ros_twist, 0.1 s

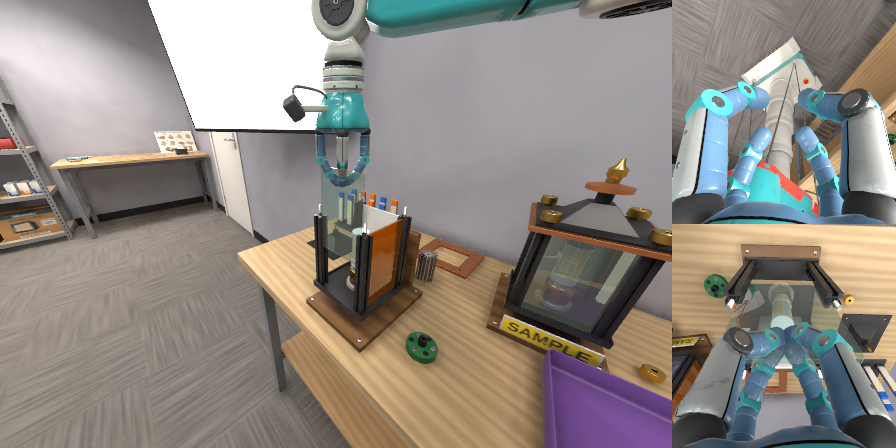R 526 -141 1081, 4 -1 -100, 95 -30 4, 2, tips 0 -7 122, 7 0 123, 0 8 123, -8 0 122. L 271 331 1183, -1 2 -100, 98 17 0, 35, tips 0 24 123, 24 0 123, 0 -25 123, -24 0 123. Base. Head -16 24. Camera 165 -26 1167, 88 -25 -41, -28 -96 0

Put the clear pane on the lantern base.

right_twist: {linear: {x: -0.001, y: -0.002, z: -0.187}, angular: {x: 0.00, y: 0.00, z: 0.00}}
right_gripper: {position: 0.000}
right_thumb: {thumb_x: 0.000, thumb_y: 0.000, thumb_z: 0.000}
right_index: {index_x: 0.000, index_y: 0.000, index_z: 0.000}
right_middle: {middle_x: 0.000, middle_y: 0.000, middle_z: 0.000}
right_ring: {ring_x: 0.000, ring_y: 0.000, ring_z: 0.000}
left_twist: {linear: {x: 0.000, y: 0.000, z: 0.000}, angular: {x: 0.00, y: 0.00, z: 0.00}}
left_gripper: {position: 0.035}
left_thumb: {thumb_x: 0.000, thumb_y: 0.000, thumb_z: 0.000}
left_index: {index_x: 0.000, index_y: 0.000, index_z: 0.000}
left_middle: {middle_x: 0.000, middle_y: 0.000, middle_z: 0.000}
left_ring: {ring_x: 0.000, ring_y: 0.000, ring_z: 0.000}
cmd_vel: {linear: {x: 0.000, y: 0.000}, angular: {z: 0.00}}
head: {pan: 0.00, tilt: 0.00}
